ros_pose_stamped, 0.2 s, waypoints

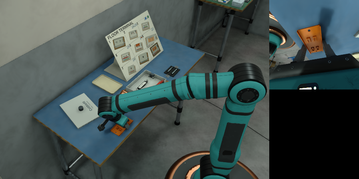R 543 126 16, -1 -39 -92, 100 -3 0, 55. Camera 47 754 1010, 40 -61 -69, -83 -55 0
pose: {position: {x: 0.5431, y: 0.1259, z: 0.0161}, orientation: {x: 0.704, y: 0.682, z: -0.144, w: 0.140}}
gripper: {position: 0.0551}

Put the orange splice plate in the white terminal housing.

pose: {position: {x: 0.5443, y: 0.1243, z: 0.0289}, orientation: {x: 0.704, y: 0.682, z: -0.144, w: 0.140}}
gripper: {position: 0.0465}
